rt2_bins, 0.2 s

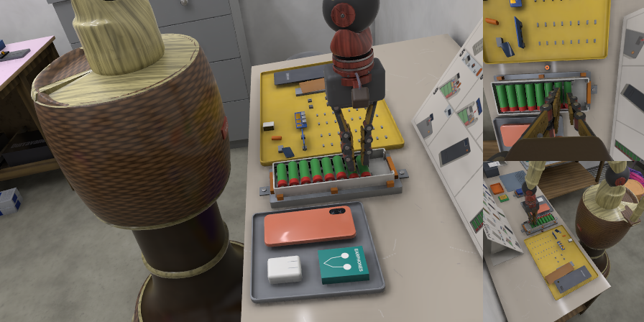R 482 -163 820, 0 0 -100, 100 8 0, 14. Camera 435 -822 1314, -20 79 -58, 98 11 -19

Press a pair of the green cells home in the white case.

0 105 126 131 128 128 128 228
